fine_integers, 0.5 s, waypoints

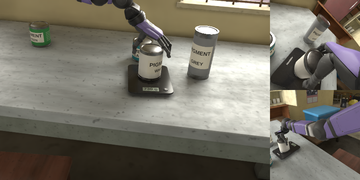R 734 70 119, 1 1 -100, 100 7 1, 93, tips 15 -18 118, 21 111 114, 4 113 118, -13 113 115, -29 109 94. Camera 760 -889 559, -7 84 -54, 99 12 5
73446,6959,11868,21401,22948,176,9310,1497,-1776,11832,2102,11111,11447,406,11258,11813,-1250,11313,11484,-2863,10855,9355

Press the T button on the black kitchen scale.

73612,4003,17184,21351,22989,181,9310,1491,-1783,11829,2122,11164,11436,413,11264,11807,-1240,11356,11522,-2833,10846,9348
